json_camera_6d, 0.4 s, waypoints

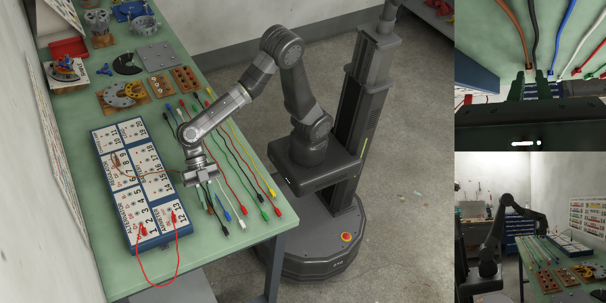R -56 162 1369, 28 96 9, 92 -29 25, 19. Base. Camera 1146, -1 -67 -74
{"arm": {"position": [-0.056, 0.162, 1.369], "rotation": [-0.260, -0.011, 0.965, 0.925, -0.290, 0.246], "gripper": 0.019}, "base": [0.000, 0.000, 0.000]}

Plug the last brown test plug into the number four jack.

{"arm": {"position": [-0.055, 0.169, 1.376], "rotation": [-0.260, -0.009, 0.966, 0.925, -0.289, 0.246], "gripper": 0.019}, "base": [0.000, 0.000, 0.000]}
